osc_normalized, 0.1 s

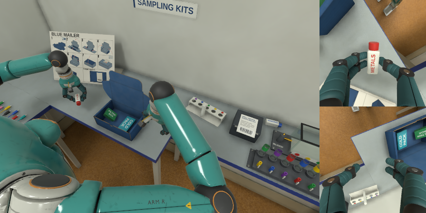R 430 -226 158, 16 22 -96, 26 93 25, 59, tips 0 -39 145, 12 38 147, -12 37 146. L 427 246 91, 1 0 -100, -77 64 -1, 21, tips 0 20 145, 12 -18 146, -12 -18 146. Base. Camera 63 -462 724, 59 35 -72, 50 -87 -1

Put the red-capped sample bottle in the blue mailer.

[0.000, 0.000, 0.000, 0.000, 0.000, 0.000, 0.06, 0.000, 0.000, 0.000, 0.000, 0.000, 0.000, 0.000, 0.000, 0.000, 0.026, -0.144, 0.011, 0.003, -0.001, -0.157, 0.91, 0.000, 0.000, 0.000, 0.000, 0.000, 0.000, 0.000, 0.000, 0.000, 0.000, 0.000, 0.000]
